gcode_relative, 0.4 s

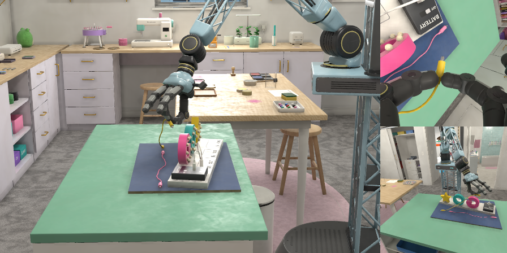R 656 593 998, 20 56 -81, 39 71 58, 3, tips 0 -20 160, 30 95 176, 0 6 162, -30 94 177. Camera 237 2385 1445, 18 -95 -25, -98 -19 -1

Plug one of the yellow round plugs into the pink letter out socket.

G91 G1 X-59.2 Y-36.7 Z-16.0 A-19.7 B-23.7 C25.6 S0.0
